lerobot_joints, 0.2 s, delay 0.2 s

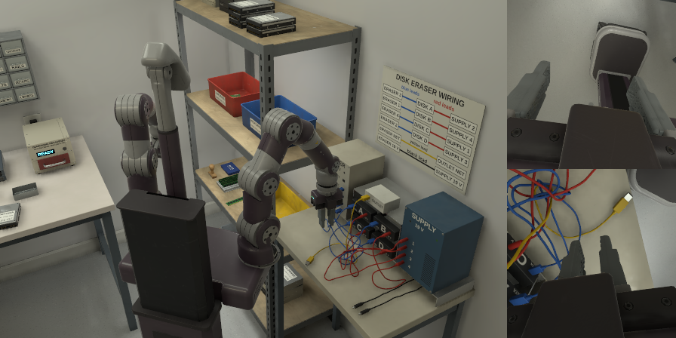R joints 33 3 18 121 -5 38 118, 295 -354 155, -4 -4 -100, -55 83 -1, 22. L joints 15 6 -12 133 0 54 -15, 322 258 242, 0 0 -100, 0 -100 0, 94. Torso joints 655. Base. Camera -995 -553 1138, 81 29 -51, 31 -95 -4
{"right_j1.pos": 32.6, "right_j2.pos": 2.7, "right_j3.pos": 18.3, "right_j4.pos": 121.4, "right_j5.pos": -5.2, "right_j6.pos": 38.4, "right_j7.pos": 118.0, "right_grip.pos": 23, "left_j1.pos": 14.8, "left_j2.pos": 5.6, "left_j3.pos": -12.0, "left_j4.pos": 132.6, "left_j5.pos": 0.0, "left_j6.pos": 53.7, "left_j7.pos": -14.8, "left_grip.pos": 100, "t1.pos": 654.6, "forward.pos": 0.0, "left.pos": 0.0, "turn_left.pos": 0.0}

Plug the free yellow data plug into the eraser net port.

{"right_j1.pos": 31.5, "right_j2.pos": 12.7, "right_j3.pos": 22.7, "right_j4.pos": 121.3, "right_j5.pos": -5.4, "right_j6.pos": 34.7, "right_j7.pos": 159.0, "right_grip.pos": 23, "left_j1.pos": 14.8, "left_j2.pos": 5.6, "left_j3.pos": -12.0, "left_j4.pos": 132.6, "left_j5.pos": 0.0, "left_j6.pos": 53.9, "left_j7.pos": -14.8, "left_grip.pos": 100, "t1.pos": 653.5, "forward.pos": 0.0, "left.pos": 0.0, "turn_left.pos": 0.0}
